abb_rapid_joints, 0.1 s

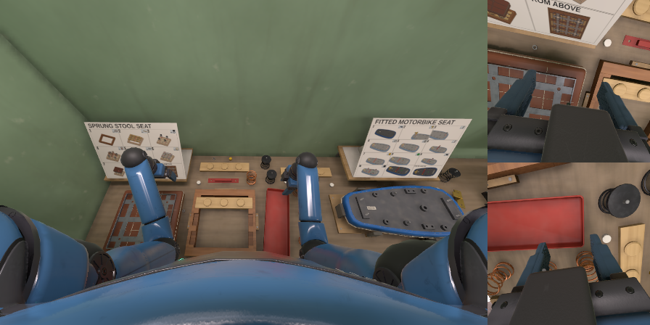R joints 3 4 98 10 -103 -91, 460 -197 140, 0 18 -98, 100 0 0, 62. L joints 23 6 109 4 -106 -22, 467 365 211, 18 0 -98, 0 -100 0, 94. Torso joints 802. Base. Head 0 58. Camera 99 0 933, 53 0 -85, 0 -100 0
T_ROB_R: MoveAbsJ [3.1,4.2,98.4,10.4,-103.2,-90.7], vmax, fine, tool0;
T_ROB_R: g_MoveTo 62.5;
T_ROB_L: MoveAbsJ [23.3,6.1,109.2,4.2,-106.0,-21.8], vmax, fine, tool0;
T_ROB_L: g_MoveTo 94.0;
Set_torso [801.7];
Set_base [0.0,0.0,0.0];
Set_head [0.1,58.0];

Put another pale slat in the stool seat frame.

T_ROB_R: MoveAbsJ [3.0,4.4,99.2,10.4,-104.0,-90.4], vmax, fine, tool0;
T_ROB_L: MoveAbsJ [23.3,6.3,109.8,4.2,-106.9,-21.8], vmax, fine, tool0;
Set_torso [784.2];
